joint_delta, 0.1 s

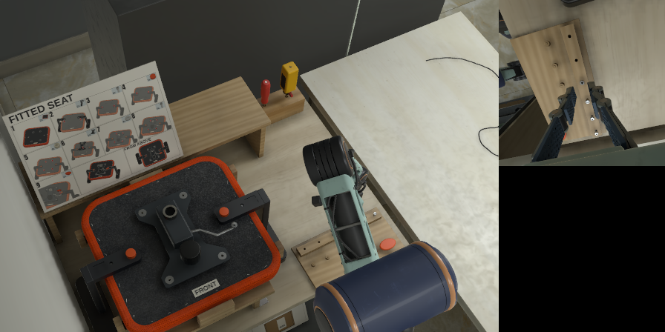R joints 0 50 -31 116 54 29 19, 410 -184 96, -1 0 -100, 100 0 -1, 26. Torso joints 409. Base. Camera -265 526 1865, 46 -27 -84, -47 -88 3

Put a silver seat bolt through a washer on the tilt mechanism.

R515513520498517480484500 B500500500
